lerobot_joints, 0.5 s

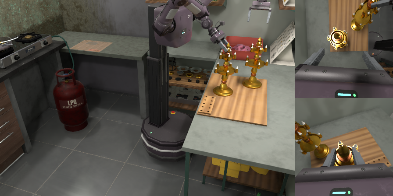R joints 143 20 -119 132 -66 -15 18, 482 -69 1112, 74 0 -67, 0 -100 0, 44. L joints 143 29 -134 71 -73 61 -130, 569 207 1235, 6 -36 -93, -99 -17 0, 110. Torso joints 736. Base. Camera 1072 -1711 1763, -52 68 -51, 81 59 -4
{"right_j1.pos": 142.8, "right_j2.pos": 19.5, "right_j3.pos": -119.3, "right_j4.pos": 131.8, "right_j5.pos": -65.7, "right_j6.pos": -14.7, "right_j7.pos": 18.2, "right_grip.pos": 40, "left_j1.pos": 142.7, "left_j2.pos": 28.8, "left_j3.pos": -134.3, "left_j4.pos": 71.1, "left_j5.pos": -73.4, "left_j6.pos": 61.2, "left_j7.pos": -129.9, "left_grip.pos": 100, "t1.pos": 736.3, "forward.pos": 0.0, "left.pos": 0.0, "turn_left.pos": 0.0}

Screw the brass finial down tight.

{"right_j1.pos": 140.9, "right_j2.pos": 23.5, "right_j3.pos": -117.5, "right_j4.pos": 122.1, "right_j5.pos": -64.6, "right_j6.pos": 4.8, "right_j7.pos": 5.5, "right_grip.pos": 40, "left_j1.pos": 142.7, "left_j2.pos": 28.8, "left_j3.pos": -134.3, "left_j4.pos": 71.1, "left_j5.pos": -73.4, "left_j6.pos": 61.2, "left_j7.pos": -129.9, "left_grip.pos": 100, "t1.pos": 736.3, "forward.pos": -0.1, "left.pos": 0.1, "turn_left.pos": 0.0}
